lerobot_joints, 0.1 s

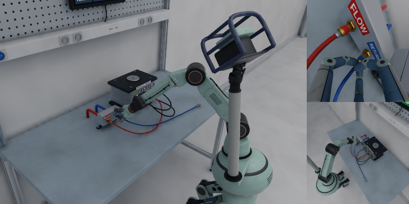R joints -24 29 94 -70 24 148, 630 193 68, 67 -8 -74, 27 -90 34, 1, tips 0 -10 134, -1 0 123, -9 10 136. Torso joints 201. Base. Camera -279 1257 1009, 46 -73 -51, -83 -55 4
{"j1.pos": -23.8, "j2.pos": 28.7, "j3.pos": 93.7, "j4.pos": -70.1, "j5.pos": 24.4, "j6.pos": 148.3, "grip.pos": 1, "thumb_x.pos": 0.0, "thumb_y.pos": -10.2, "thumb_z.pos": 134.2, "index_x.pos": -1.1, "index_y.pos": 0.1, "index_z.pos": 122.8, "middle_x.pos": -9.3, "middle_y.pos": 10.3, "middle_z.pos": 135.9, "t1.pos": 201.4, "forward.pos": 0.0, "left.pos": 0.0, "turn_left.pos": 0.0}

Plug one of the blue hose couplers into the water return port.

{"j1.pos": -23.0, "j2.pos": 30.6, "j3.pos": 90.4, "j4.pos": -67.5, "j5.pos": 24.2, "j6.pos": 144.8, "grip.pos": 0, "thumb_x.pos": 0.0, "thumb_y.pos": 3.7, "thumb_z.pos": 123.7, "index_x.pos": -1.7, "index_y.pos": -0.8, "index_z.pos": 122.7, "middle_x.pos": 9.2, "middle_y.pos": -5.6, "middle_z.pos": 118.1, "t1.pos": 201.5, "forward.pos": 0.0, "left.pos": 0.0, "turn_left.pos": 0.0}
